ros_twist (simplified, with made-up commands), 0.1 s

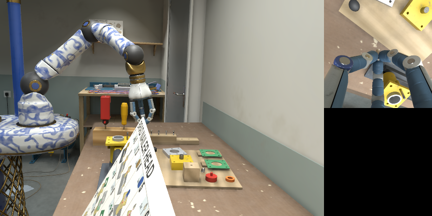R 517 -206 164, 17 0 -99, 3 -100 1, 2, tips 0 -8 146, 8 5 146, -8 4 146. Base. Camera 443 -1198 400, 14 97 -18, 99 -14 3

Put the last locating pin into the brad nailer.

twist: {linear: {x: -0.165, y: -0.157, z: 0.050}, angular: {x: 0.00, y: 0.00, z: 0.00}}
gripper: {position: 0.000}
thumb: {thumb_x: 0.000, thumb_y: 0.000, thumb_z: 0.000}
index: {index_x: 0.000, index_y: 0.000, index_z: 0.000}
middle: {middle_x: 0.000, middle_y: 0.000, middle_z: 0.000}
cmd_vel: {linear: {x: 0.000, y: 0.000}, angular: {z: 0.00}}
